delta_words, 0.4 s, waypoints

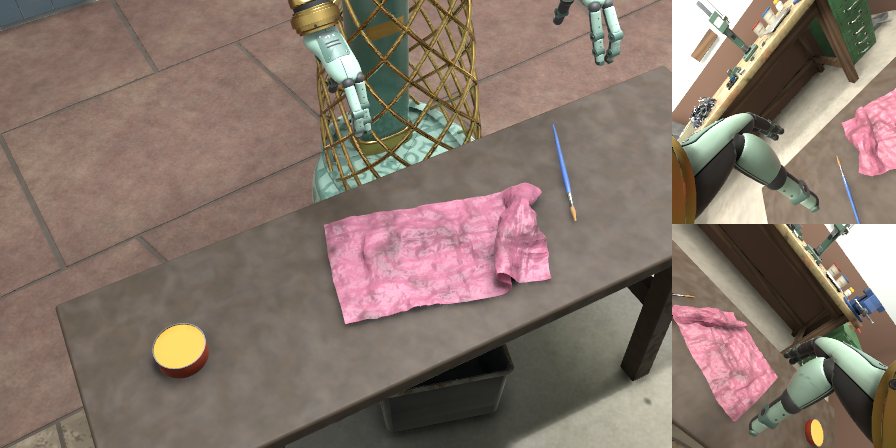R -38 737 846, 0 100 0, 42 0 -91, 81, tips 13 -10 103, 18 89 104, 3 90 105. L 278 679 893, 0 100 0, -42 0 91, 81, tips 13 10 103, 18 -89 104, 3 -89 105. Camera 1432, -6 76 65, 100 7 0

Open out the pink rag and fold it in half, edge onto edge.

R left 1 up 1 near 1 tipnear 1 ccw 3 close 15t500511501i500486501m500488500 L left 4 down 1 near 1 cw 3 close 15t500489501i500513501m500512500
